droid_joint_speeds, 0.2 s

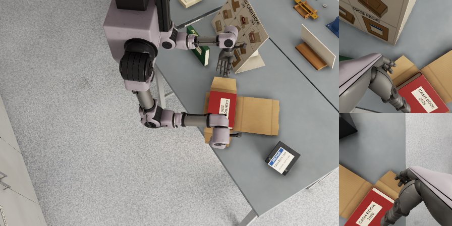R joints 0 3 101 23 -100 95, 400 -190 105, 1 84 -54, -1 -54 -84, 96, tips 16 -13 123, 26 106 124, 5 92 127, -16 107 122, -40 102 103. L joints -1 -1 102 20 -101 93, 392 170 107, -2 -84 -54, -1 -54 84, 96, tips 15 12 123, 26 -106 124, 5 -93 126, -16 -106 122, -40 -102 103. Torso joints 614. Base. Camera 317 -881 1581, -12 46 -88, 99 17 -5

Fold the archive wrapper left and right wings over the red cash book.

[0.15, 0.26, -0.32, 0.40, 0.19, -0.05, 0.00, 0.000, 0.000, 0.000, 0.000, 0.000, 0.000, 0.000, 0.066, -0.004, 0.000, 0.000, 0.000, 0.000, 0.000, 0.000, -0.17, 0.37, 0.11, 0.60, 0.10, 0.09, 0.00, 0.000, 0.000, 0.000, 0.000, 0.000, 0.000, 0.000, -0.070, -0.005, 0.000, 0.000, 0.000, 0.000, 0.000, 0.000, 0.001, 0.000, 0.000, 0.00]
